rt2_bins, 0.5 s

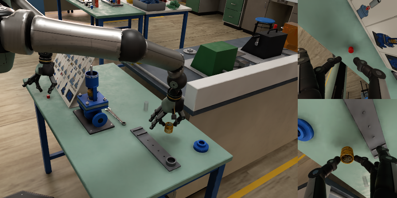R 668 -289 80, 9 14 -99, -86 50 -1, 32, tips 0 -26 145, 23 79 145, 0 24 146, -23 80 145. L 302 291 52, -14 -9 -99, 70 -71 -4, 29, tips 0 24 145, 23 -100 131, 0 -22 146, -23 -103 129. Base. Camera -9 -1039 778, 51 70 -50, 83 -56 7

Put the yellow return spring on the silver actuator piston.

0 89 177 183 128 128 128 220 128 128 128 128 128 128 128 128 128 128 128 128 128 128 128 128 128 128 195 128 128 128 128 128 128 128 128 128 128 128 128 128 128 128
